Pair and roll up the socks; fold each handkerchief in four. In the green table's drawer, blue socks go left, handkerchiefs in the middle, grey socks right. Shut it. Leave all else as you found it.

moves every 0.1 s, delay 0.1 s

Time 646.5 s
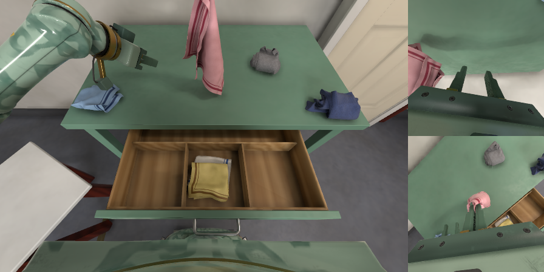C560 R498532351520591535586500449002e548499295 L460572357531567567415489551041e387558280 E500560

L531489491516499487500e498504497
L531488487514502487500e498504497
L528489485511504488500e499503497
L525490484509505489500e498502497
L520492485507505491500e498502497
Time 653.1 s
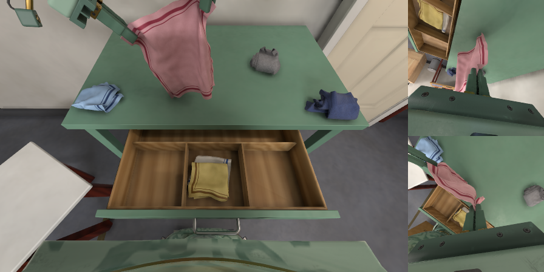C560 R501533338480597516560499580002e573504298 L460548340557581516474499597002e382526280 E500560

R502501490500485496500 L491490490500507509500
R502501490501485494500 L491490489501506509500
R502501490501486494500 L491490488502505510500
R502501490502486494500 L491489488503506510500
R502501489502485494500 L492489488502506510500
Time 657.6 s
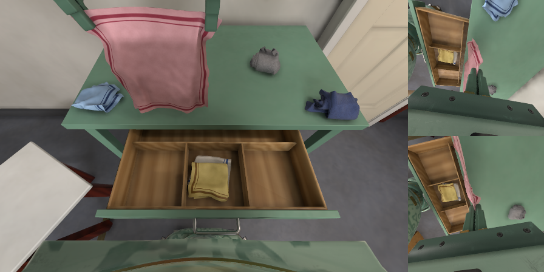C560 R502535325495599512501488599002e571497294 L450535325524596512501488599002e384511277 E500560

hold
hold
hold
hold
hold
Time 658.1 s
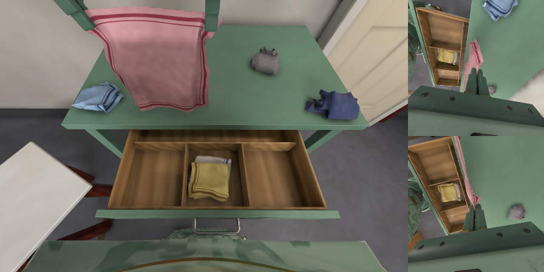C560 R502535325495599512501488599002e571497294 L450535325524596512501488599002e384511277 E500560

hold
hold
hold
hold
hold
hold
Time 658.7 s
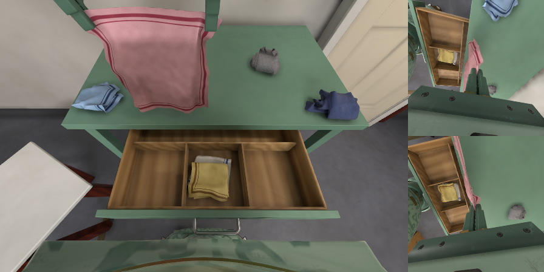C560 R502535325495599512501488599002e571497294 L450535325524596512501488599002e384511277 E500560

hold
R502500499500500499500 L499500500500500501500
R502501499501500497500 L498501499500500503500
R503502499501501495500 L498502499501499506500
R504502499501502494500 L497503499501499507500
R504502499501501493500 L496503499501499508500
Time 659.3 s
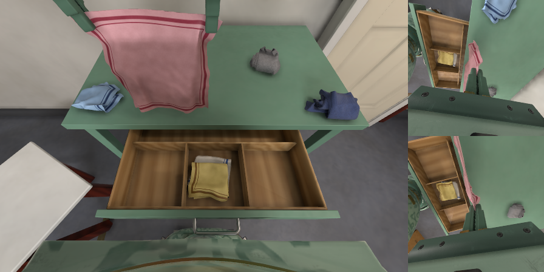C560 R503536325501599512500488599002e569496294 L450536325518598513501487599002e386509278 E500560

R504502500501501493500 L496504499501499508500
R504501500501501494500 L496503499501499506500
R504501499500501496500 L497502500501499505500
R503500499500501498500 L497501500
hold
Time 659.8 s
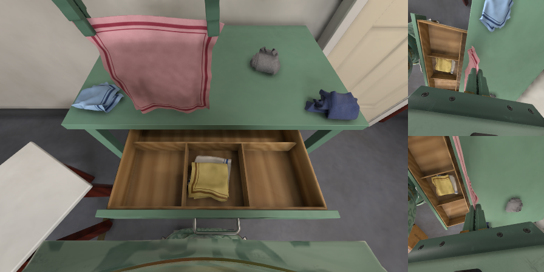C560 R504537324510599513500487599002e566493293 L449537325508599514501486599002e388507279 E500560

hold
hold
hold
hold
hold
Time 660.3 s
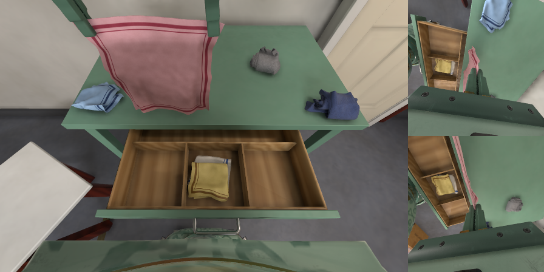C560 R504537324510599513500486599002e566493293 L449537325507599514501486599002e388507279 E500560

hold
hold
hold
hold
hold
hold
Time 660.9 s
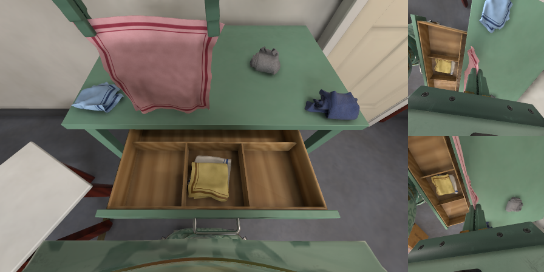C560 R504537324510599513500486599002e566493293 L449537325507599514501486599002e388507279 E500560

hold
hold
hold
hold
R502503498 L498503499
R501508497 L499507497
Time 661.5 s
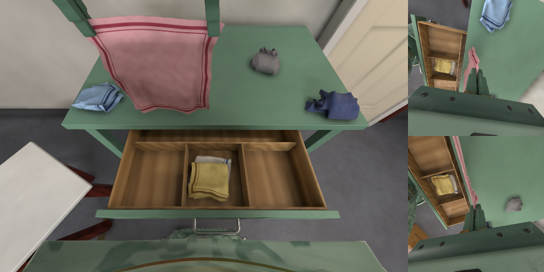C560 R504537324510599513500486599002e566494293 L449537325507599514501486599002e388507279 E500560

R501512497 L500512496
R500514497 L501515497
R500514498 L500514498
R500513500 L500513500
R500512505501501500500e501510505 L500512505
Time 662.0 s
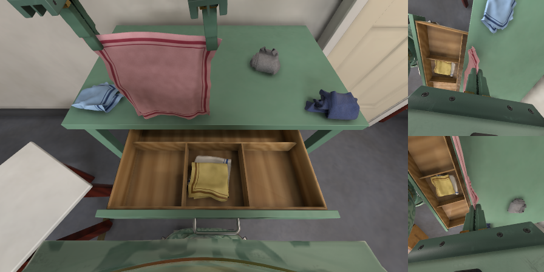C560 R503544323511599513500487599002e567497295 L449544324507599514501486599002e386510279 E500560

R500511510e501511505 L500512510501500500500
R501511513501500500500 L500511513502500500500e501506504
R501511515502500500500 L500511514
R501512516503500500500 L500512516502500499500
R500513518503500500500 L500514518503500499500
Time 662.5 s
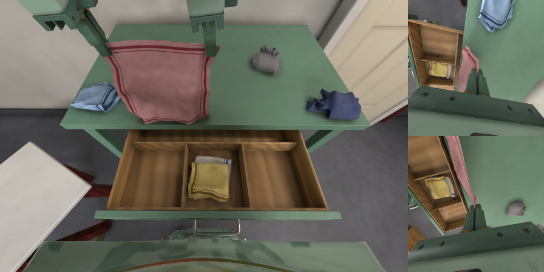C560 R503550329511598515500484599002e566501297 L449550329507599515501485599002e387514282 E500560

R500515520503500500500 L500516520503500500500
R501516521503501501500 L500516521503500500500
R501516521503501501500 L500516521503500500500
R501516522503500500500 L500517521503500500500
R500517521503500500500 L499517521503500500500
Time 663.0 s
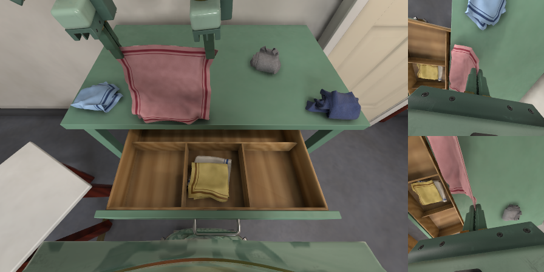C560 R503558340511597520501480598002e563507300 L449558340507598520501480598002e390520286 E500560

R500517520 L500516521503500500500
R501516520503500500500 L500516520503500500500
R501516519 L500516519503499499500
R500516519502500501500 L499517519503499499500
R500516519503500501500 L500517519503500500500
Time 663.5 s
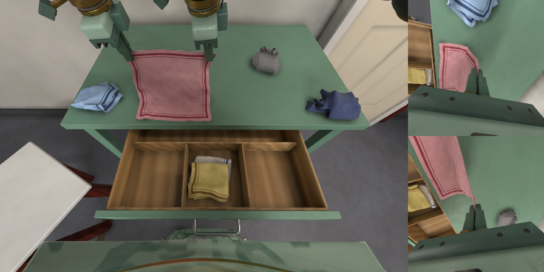C560 R503567350511597523500477597002e560514302 L449567351507597523500477597002e393527290 E500560

R501517519503501500500 L500517519503500500500
R501516518502501500500 L500516517503500500500
R500513515502500500500 L500514514
R500510510502500500500 L500510511
R501505506 L500505506
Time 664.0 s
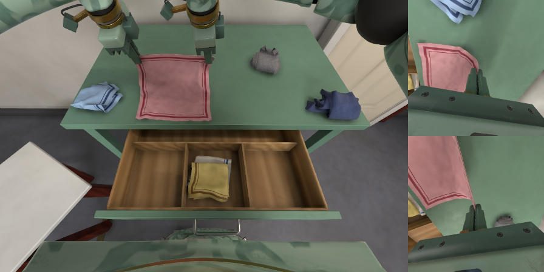C560 R503575359511596526500474596002e556519303 L450575360507596526501474596002e397532293 E500560

L500501501
L499500499501500500500
hold
hold
hold
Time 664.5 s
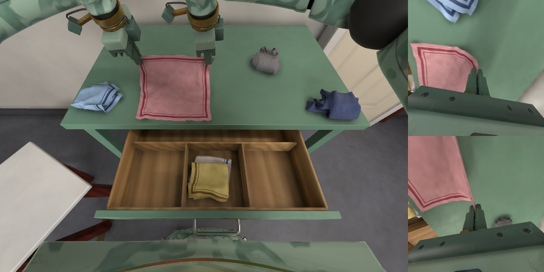C560 R503576361511596527501473596002e556520303 L449576361507596527501473596002e397533293 E500560

L500499499
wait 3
R500503498499500500500 L499503499499500500500
R499507496497500500500 L499507497497500500500
R499512493494500500500 L499512493494500500500
R499514490493500500500 L498514489493500500500
R499514484493500500500 L498513484493500500500
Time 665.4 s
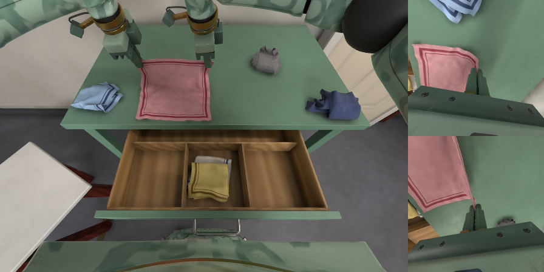C560 R503580359511597521501479598002e555523304 L449580359507597521501479598002e397534293 E500560

R499512480493500500500 L499512479493500500500
R500511477492500500500 L499511477492500500500
R500511476492500500500 L498511477492500500500
R499512477492500500500 L498512478491500500500
R499512478491500500500 L499512479490500501500
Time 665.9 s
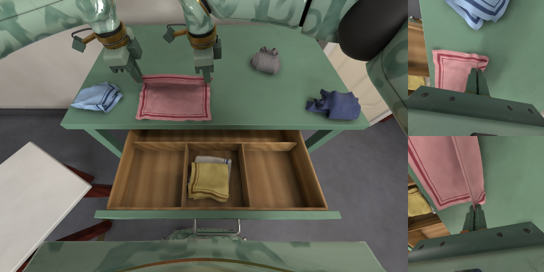C560 R502587348511599508500492600002e557525304 L448587348507599508501492600002e394536291 E500560

R500512480490500500500 L499512481490500501500
R501511481490500500500 L500511483491500500500
R500510482491500500500 L499509484492500500500
R500508484493500500500 L499508486492500500500
R500507486494500500500 L499507487493500500500
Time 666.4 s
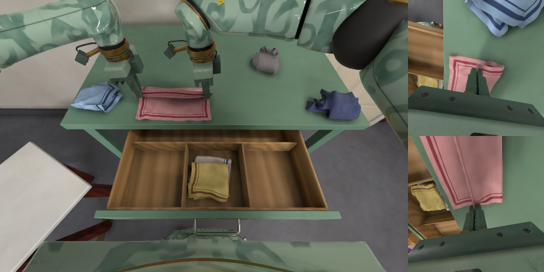C560 R502593338510599491501509600002e557529305 L448593339507599492501508600002e394537291 E500560

R501506488494500500500e501509500 L500506488494500500500
R501504490495500500500 L500505491495500500500
R501502493497500500500 L500503494497500500500
R500501496498500500500
L499499499499500500500
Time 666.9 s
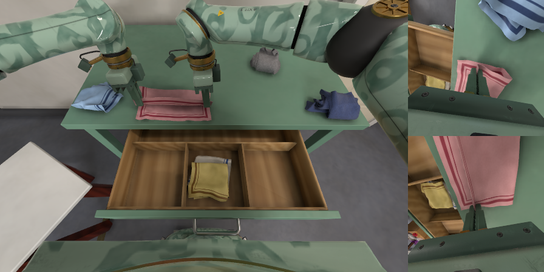C560 R502596333510598483500517599002e558532305 L448597335507598483501517599002e395538291 E500560

hold
hold
hold
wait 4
R501500499502500500500 L500500498502500501500
R501501498505500500500 L500500496505500500500
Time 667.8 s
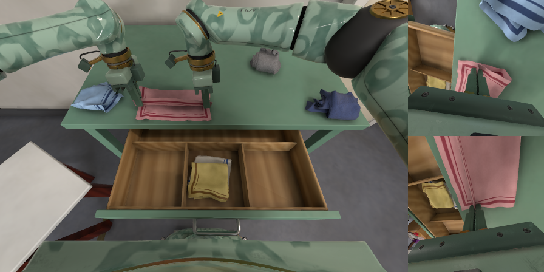C560 R502596333510598483500517598002e558532305 L448596335507598483500517598002e394538291 E500560

R500501497507500500500 L500501494508500500500
R500501496509500500500 L499501493509500500500
R500501495510500500500 L499501493510500500500
R500502495510500500500 L500502493511500500500
R500502496511500500500 L500502493511500500500
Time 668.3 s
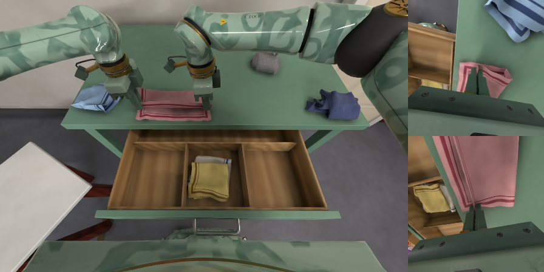C560 R502598331511599498501502600002e563532305 L448598332507600498500502600002e388540286 E500560

R500502496511500500500 L500502494510500499500
R500502497508500500500 L500501495508500499500
R501502498506500500500 L500501495507500500500
hold
R500499499
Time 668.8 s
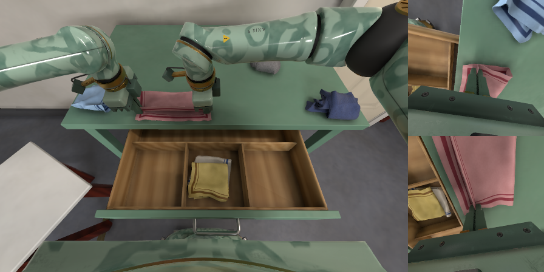C560 R502599330511599513501487599002e565532305 L448599329507599514501486599002e383541282 E500560

hold
hold
R501498495501500500540 L500499496500500500540
R501497491501500500540 L500498492500500500540
R500496488500500500540 L499496488500500500540
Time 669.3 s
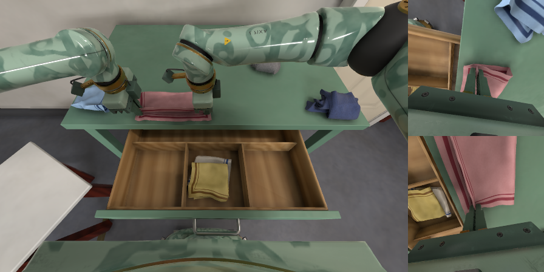C560 R502598328511598514501486599032e566531305 L448599328507599513500486599035e383541281 E500560

R500495487500500500524 L500494486500500500521
R500493488 L500493488
R501490491 L500491491
R501486495499500500500 L501486495499500500500
R501483498498500500500 L502482498
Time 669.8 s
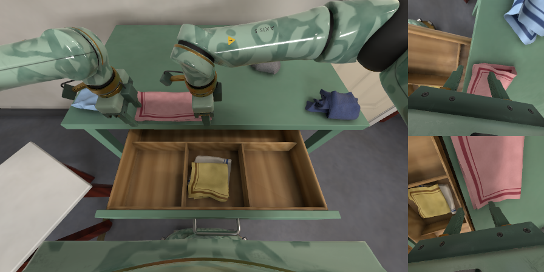C560 R502594323511599513501486599056e567528305 L448594323507599513500487599056e381539279 E500560

R501488499 L501487499499500500500
hold
R500499500
hold
hold
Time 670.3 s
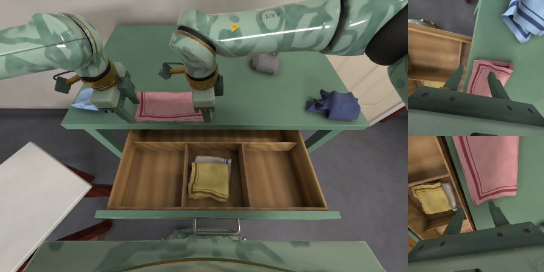C560 R502591323511599512501488599056e567526304 L448591323507599512500488599056e381537280 E500560

hold
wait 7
R500497502499497501500 L502497500500497499500
R500495505499493502500 L505494500499494498500
R500493508498489503500 L508492499499490497500
R500492510498486503500 L510491499499486496500
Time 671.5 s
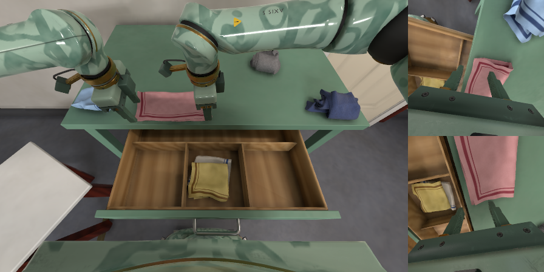C560 R502589325507599511491490599056e569526304 L450589323509599512491489599056e382536280 E500560

R500491511498485504500 L512490499500485496500
R500491512497484504500 L513491500500485495500
R499493511497484504500 L514493500499485495500
R499495510498484504500 L513494500499485495500
R500497510498485504500 L514496500500486495500e505493505
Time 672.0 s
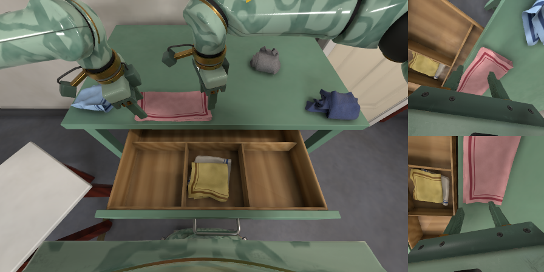C560 R502585332497600507463493593056e572525304 L457585323514598514463492592056e384533283 E500560

R500498510497485503500 L515497500500486496500e506494506
R499499510497485502500 L516498500500485496500
R498499510497485501500 L517499500501484495500
R497500510497486501500 L518500501502484496500
R497500511497486501500 L520500501502485496500
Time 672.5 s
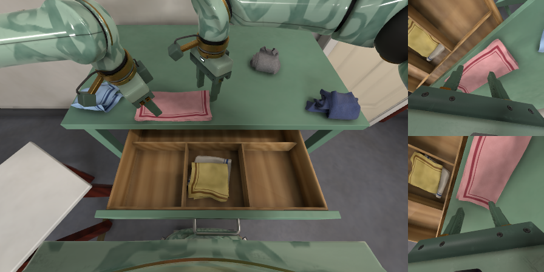C560 R501585337492600499439496579056e570525304 L466585323516597520437494578056e389531287 E500560

R496501510496485501500 L521501501502485496500
R495500510496485501500 L521501501502484496500
R495500510497485501500 L521501501501484495500
R495500509497485501500 L520501502501485495500
R495501508497485501500 L520501502502485496500
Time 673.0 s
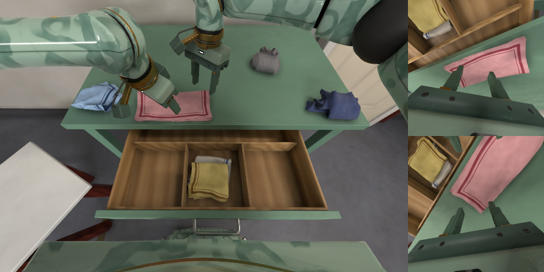C560 R498585343492599490419499559056e561526305 L477586324517595528417498556056e397530293 E500560

R496501507498486500500 L520502502502484496500
R497503507498485500500 L519503502501484497500
R497504506499485500500 L518505502501484499500
R497508506499484500500 L518507503502484500500
R497511505499484500500 L518509503502484499500
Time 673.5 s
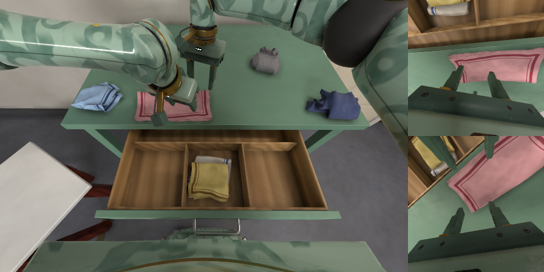C560 R497588347495599484406501534056e551528304 L487588326510593535404499529056e410528299 E500560

R497513505500485501500 L517512503501484499500
R498514504500485500500 L516513503501484500500
R498512503500488500500 L513511502501487500500
R498509502500491500500 L509507502501491500500
R499504501 L505504501
